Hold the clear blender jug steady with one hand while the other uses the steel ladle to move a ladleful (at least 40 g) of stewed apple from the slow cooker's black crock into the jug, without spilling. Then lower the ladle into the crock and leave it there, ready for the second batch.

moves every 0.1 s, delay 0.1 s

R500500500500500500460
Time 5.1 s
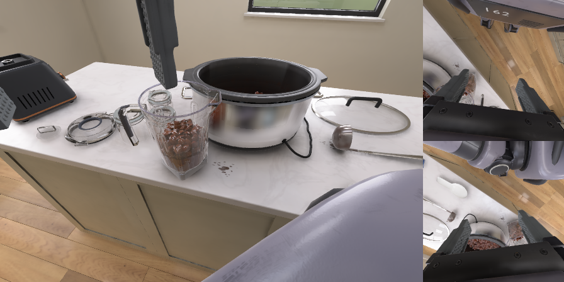C541 R547501298500600499413500451094e604480271 L481517286501600500413501450094e428475237

R501501501500501500460
R504503503500503500460
R508506507500507500461
R513510511501511500500
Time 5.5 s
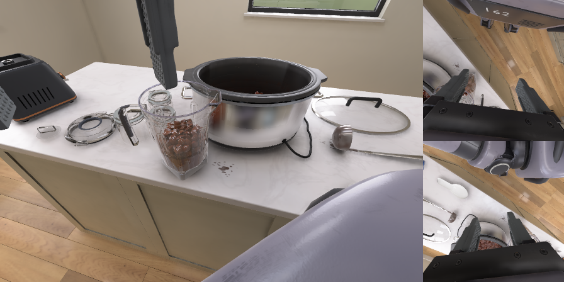C541 R548502299500600499412500453053e604481271 L481517287501600500413501450094e428475237

R517513515501514499500
R520516518501517499500
R521517519501519499500e511511499
R522517519501519499500e511511497
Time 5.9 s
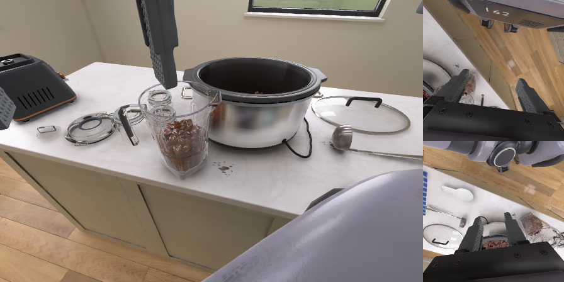C541 R555508306501600500404501474044e609485272 L481517287501600500413501450094e428475237

R522517519501519499500e510511498
R522517519501519499500e510511500
R521516519501519499500e509510500
R522516519501519499500e508510499
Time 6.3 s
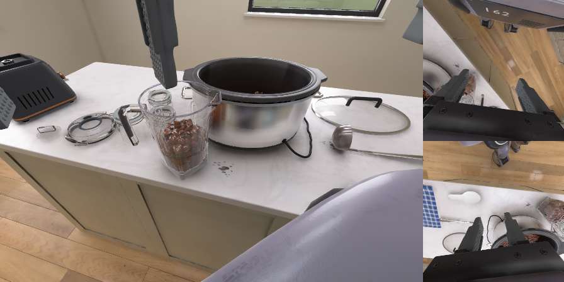C542 R565515314502600501400502502044e613490271 L481517287501600500413501450094e428475237

R522517519501519499500e507509499
R522517519502518499500e506508499
R522517520502518499500e505507499
R522517519501519499500e504506499
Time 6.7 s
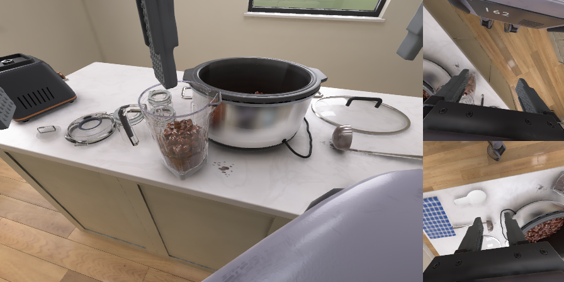C542 R574522322504600502404503529044e616494271 L481517287501600500413501450094e428475237

R522517519501519499500e503504500
R521517519501519499500e503503500
R522517519501519500500e502503501
R522517519501519500500
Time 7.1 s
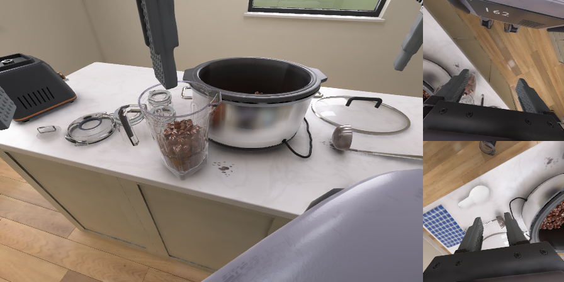C541 R583530330505600501416504554044e618496271 L481517286501600500413501450094e428475237

R522517519501519499500
R522517519501519498500
R522517520502519499500
R522517520502519499500
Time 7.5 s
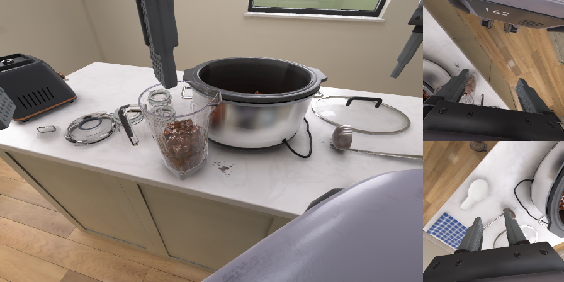C541 R592537338507600500434504575044e618497273 L481517287501600500413501450094e428475237

R521517519501518499500
R521517519501518499500
R522517519501519499500
R522518519501519499500
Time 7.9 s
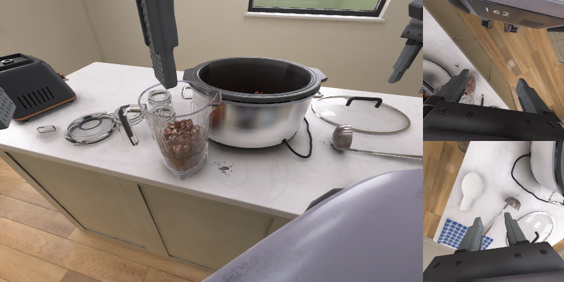C542 R602544346508600500457503590044e618498276 L481517287501600500413501450094e428475237

R521522519501519499500
R520526519502519499500
R519531519502519499500
R518537519501519499500
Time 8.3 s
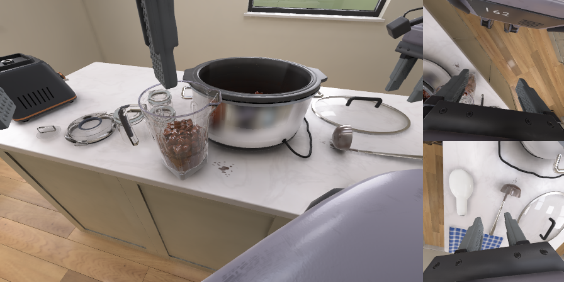C542 R610554354509600499484502599044e618500282 L481517287501600500413501450094e428475237

R517541518501519500500
R516543519501519500500
R515539517501517499500
R513535515501515499500
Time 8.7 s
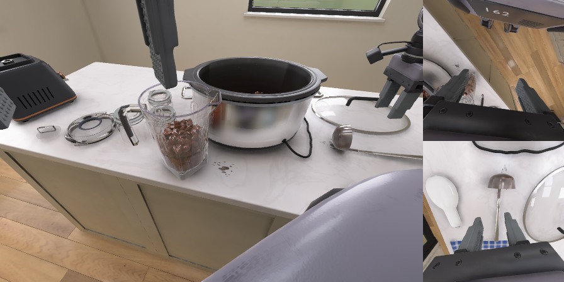C541 R617571361509600497511502599044e619506290 L481517287501600500413501450094e428475237

R510527512501512499500
R506518508501508499500
R504509504501504500500
R502503502501501500500
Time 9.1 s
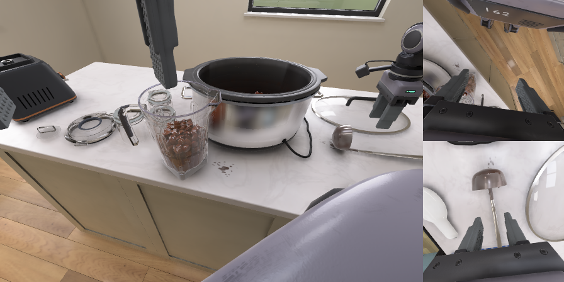C542 R621581365510599497527501596044e619512296 L481517287501600500413501450094e428475237

hold
R499500500
hold
hold
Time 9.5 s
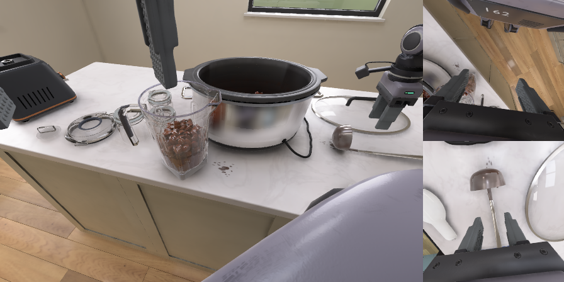C542 R621582366510599497527500596044e619513297 L481517287501600500413501450094e428475237

Re505511498
Re508519498
R501500500e507519499
Re506519499
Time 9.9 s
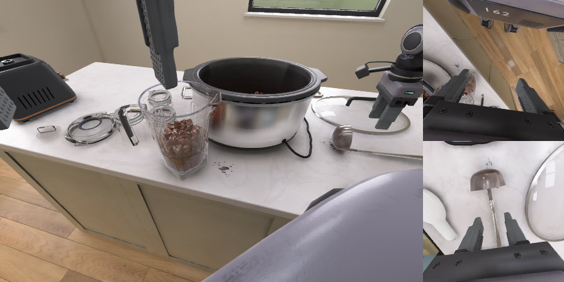C541 R621582366510599497527500596044e621517296 L481517287501600500413501450094e428475237

Re505518499
Re504517499
Re503515500
R500501500e502513500
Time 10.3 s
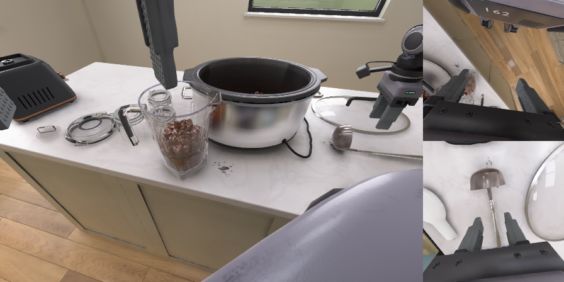C541 R621582366510599497527500596044e623524295 L481517287501600500413501450094e428475237

Re501510502
Re501510502
Re501509501
Re501509501
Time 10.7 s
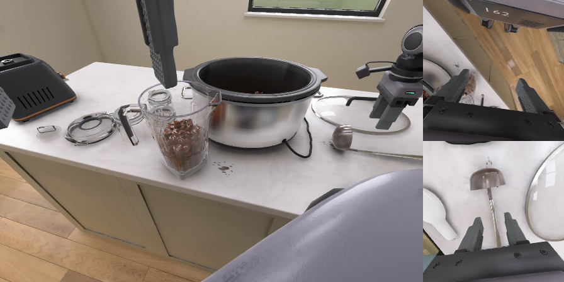C542 R621582366510599497527500596044e623529296 L481517287501600500413501450094e428475237

Re501510501
R500500499
Re501507501
hold
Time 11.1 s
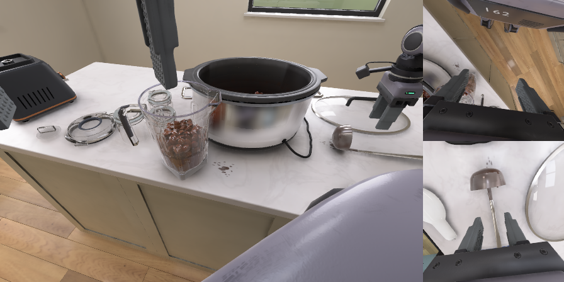C542 R621582366510599497527500596044e624532296 L481517287501600500413501450094e428475237

hold
hold
R503508499500501501492
R506517498
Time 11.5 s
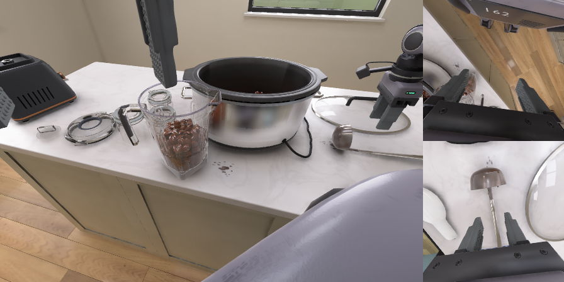C541 R621582366510599497527500596044e624533296 L481516287501600500413501450094e428475237

R511530496501501502500e504501493
R513538495501501503500e504503492
R513540494501501503500
R511537496501501502500
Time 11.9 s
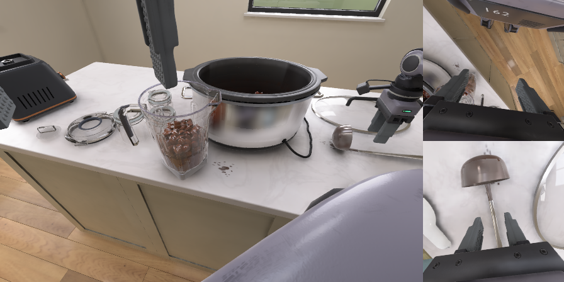C541 R626595364507600498528500596044e625534293 L481517286501600500413501450094e428475237

R507531497
R503525499
R501518500
R500511500
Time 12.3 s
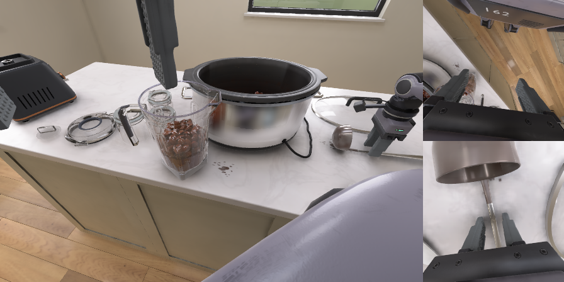C541 R628608363505600498529500596036e625534294 L481517287501600500413501450094e428475237

R500505500
R500502500500500501500
R500501500
hold
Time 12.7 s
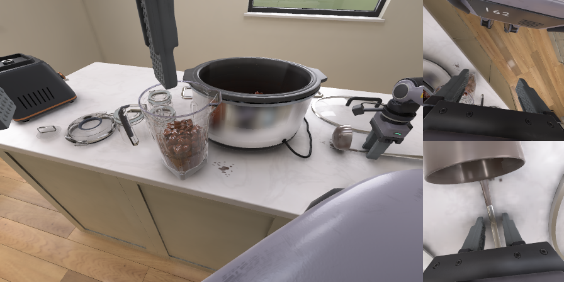C541 R629610363505600498529500596035e625535294 L481517287501600500413501450094e428475238

R500501500500500500465
hold
hold
hold
hold
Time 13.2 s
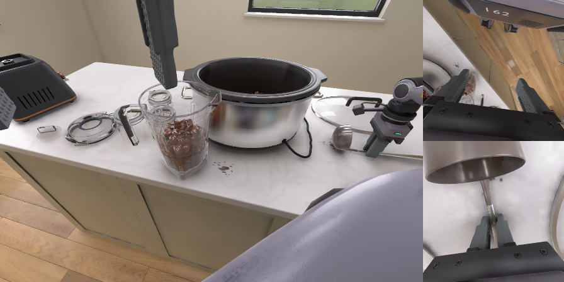C541 R628610363504600498529501596012e625535294 L481517287501600500413501450094e428475238

hold
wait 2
R500495501
R500489500
R498477497
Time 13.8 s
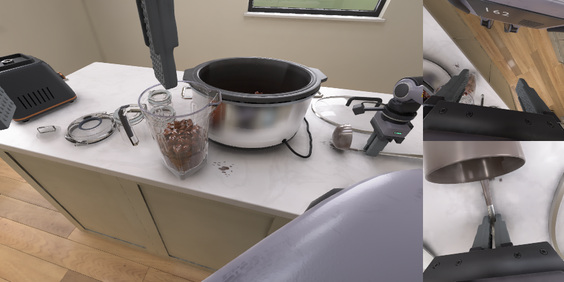C542 R628608363505600498529500596012e624535294 L481517287501600500413501450094e428475237

R494468492499500502500
R491463488498500504500
R490464485497500504500
R492472487498500503500
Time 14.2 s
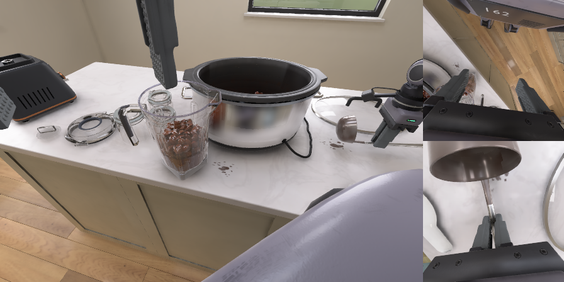C542 R626596359502600497529503596012e626533290 L481517287501600500413501450094e428475237

R494480491499500503500
R496490496499500502500
hold
R500500500
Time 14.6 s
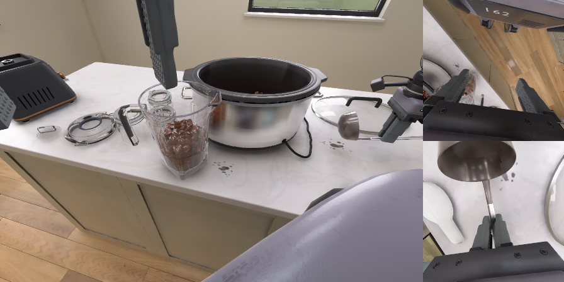C541 R624588356499600495529505596012e627531286 L481517287501600500413501450094e428475237

hold
R500499499 L500500500500500500460
R496498498500500501500 L498500501501500499460
R491495495500501503500 L496501503501499499460
R484491491501501505500e503502491 L492501506502499498500
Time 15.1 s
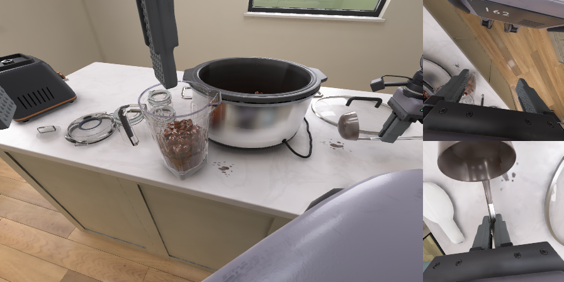C542 R623588356498600495529506596012e627531286 L481517287501600500413501450094e428475237

R477487487501502507500e504502487 L490502509503498497500
R469484483500502508500e504501484 L487502512504498495483
R462480480500503510500e504499482 L484502514505497494500
R458477477501503511500e504500480 L482503515506497493500
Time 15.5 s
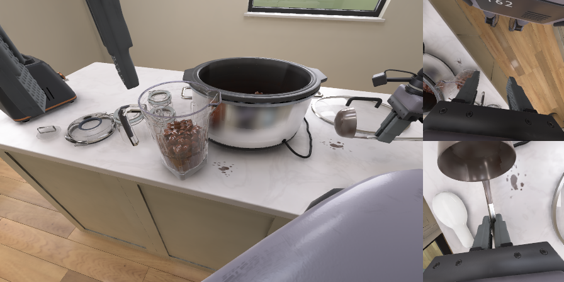C541 R614584351490599496531507595012e629532281 L477517290506600504415507448054e423476237

R457476477501503512500e503501483 L484503515507497492500
R456475479500503511500e502502488 L486504514507497492500
R454474483499503510500e501502495 L489503514507496492500
R454473486498503509500e499502505 L492503511507496491500
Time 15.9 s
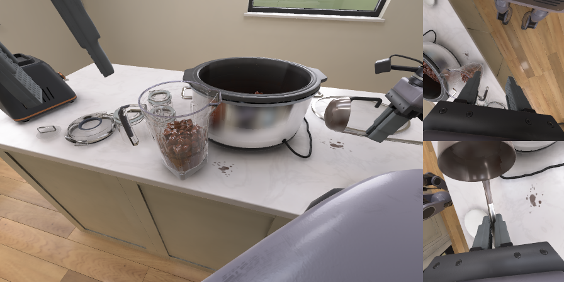C541 R596574341475597498534511593012e630532274 L470519297516598514419521445050e415479235

R454472489497502508500 L495503509508496491500
R454471492496502507500 L498502507508496492500
R453471494496503506500 L500502507507496492500
R454472495496503505500 L500503506507496491500
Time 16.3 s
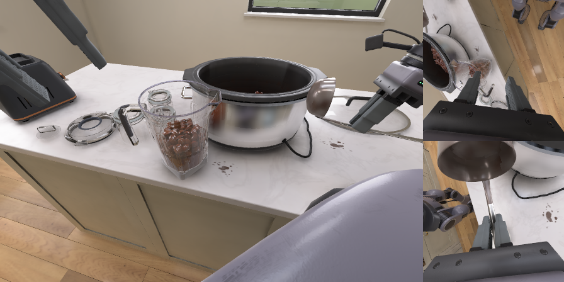C541 R577562337464593496536518592012e629532278 L467520301527593526426537444050e407482231

R454471495496502506500 L500503506507496491500
R454471495496502506500 L499502505508496492500
R454473495496503505500 L500502506507496492500
R453475496496503504500 L500502506507496491500e489505490
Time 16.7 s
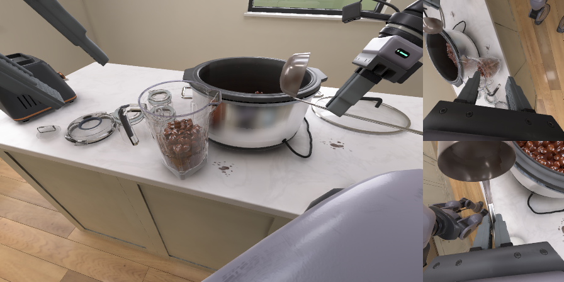C542 R558550334458590492538526589012e625533292 L467521303536586537435551444050e401485228

R451477497496503504500 L499503506507496491500
R450480498496503503500 L499502505508496491500
R449483499495503503500e465498541 L499502506508496492500
R449486500495503502500 L499502506507496492500
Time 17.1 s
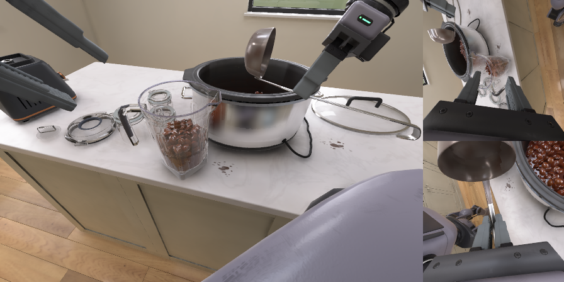C541 R538541333454588489541533585012e614535311 L467522306544576548445565447050e397488224

R449487500495503502500 L499502506507496492500
R449487500495503502500 L499501505507497491500
R448487500495504502500 L499501505507497491500
R448489500496504501500 L499502505506496492500
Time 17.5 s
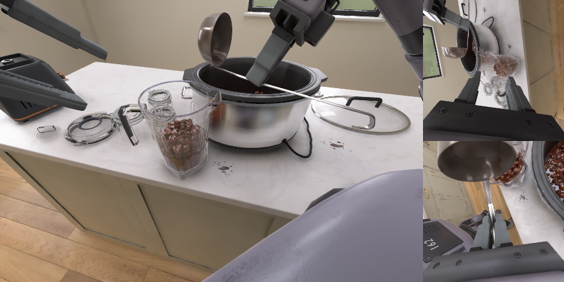C542 R516535333451586484544540581012e597533326 L467522308549565558457576452050e393491221

R448492500496503501500 L499502504506496494500
R449494501496503501500 L499500503505498495500
R448496501496503501500 L500500502504499496500
R447497500497503501500 L499501502502499497500
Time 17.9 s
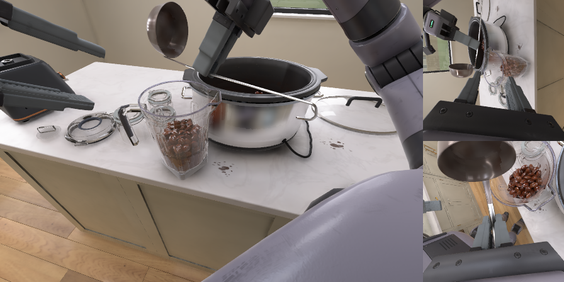C541 R494531333450585481548545575012e578529335 L466523310552555565466584457050e391492218

R448499500497503501500 L500500501501499498500
R449500500497503500500 L500500501501499499500
R452500501497503500500
R460500501497503501500
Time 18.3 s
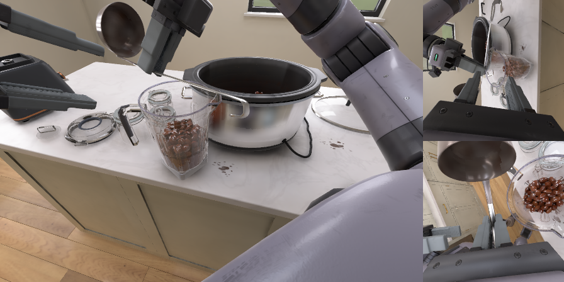C542 R472531333450584479551549571012e559526338 L466523311553551567470586458050e390492218

R467499501498502501500
R477500501499501501500
R486500501
R494500501
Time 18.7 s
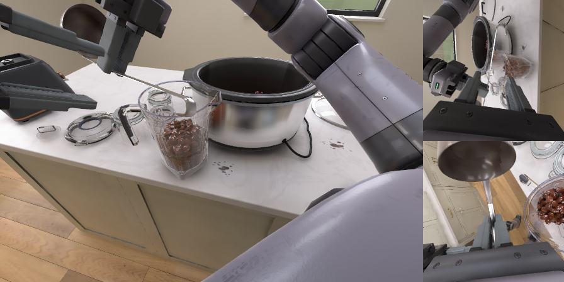C542 R458531333449583477553551568012e547524337 L466523311553551568470586458050e391492218

R498499500500501500500
R500499500
R500499500500500500500
hold
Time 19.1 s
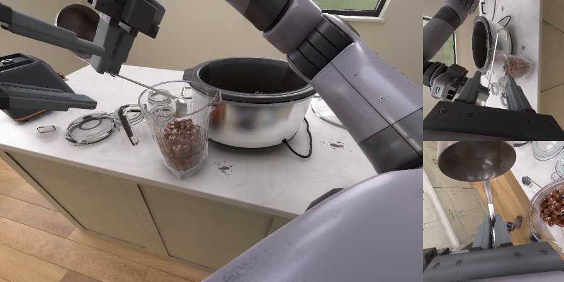C542 R456531333449583477553551567012e545523336 L466523311553551568470586458050e391492218

L501500501500500500480
L504503505
L507507511
R501500500 L513513519500499501500e517488519
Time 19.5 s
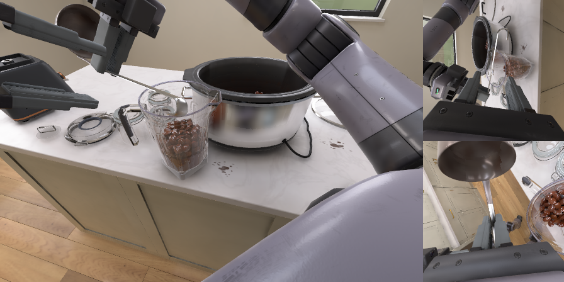C541 R456531333449583477553551567012e545523336 L467523312553551568470586458050e391492219

L517516525e523485524
L518516525500499500500
L514514521500499500500
L510511515
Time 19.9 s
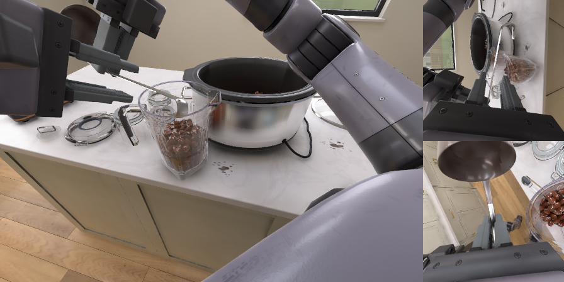C542 R456531333449583477553551567012e545524336 L473530321552552568470585458030e399487228

L507507510
L503503505
L501501501
hold
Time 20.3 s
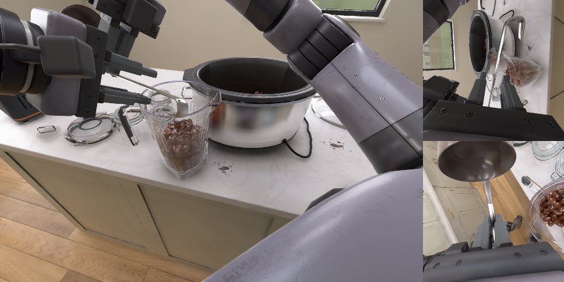C542 R456531333449583477553551567012e545524336 L477533326551552568470585458030e404486233

hold
L500500500500500500470
L500500500
hold
hold
